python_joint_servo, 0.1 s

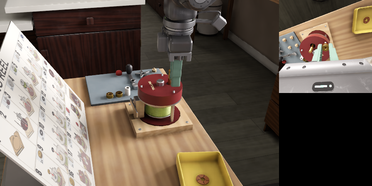R joints -26 38 87 0 55 -167, 531 153 147, 0 0 -100, -23 97 0, 18. Torso joints 471. Camera 480 811 515, 17 -83 -53, -98 -21 1
arm.servo_j([-0.445, 0.665, 1.522, 0.000, 0.958, -2.923])
arm.gripper.move(0.018)
torso.move(0.471)

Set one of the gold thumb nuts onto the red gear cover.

arm.servo_j([-0.445, 0.697, 1.537, 0.000, 0.911, -2.923])
arm.gripper.move(0.000)
